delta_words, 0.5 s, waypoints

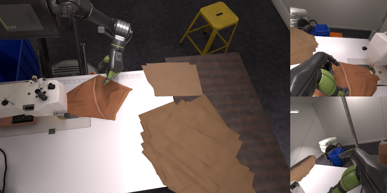R -549 663 170, 89 45 11, 24 -25 -94, 96, tips 15 -12 123, 21 106 124, 4 106 125, -13 107 122, -28 104 102. L -146 766 469, -61 75 -26, -38 1 92, 45, tips 15 -6 125, 16 -88 126, 6 -44 74, -10 -40 66, -21 -39 60. Camera 909, 6 90 43, 100 -7 0

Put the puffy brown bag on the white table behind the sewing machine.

R right 0 L left 84 down 115 near 46 tipaway 1 tipright 2 close 1t500500500i500500500m500500500r500500499l500500499
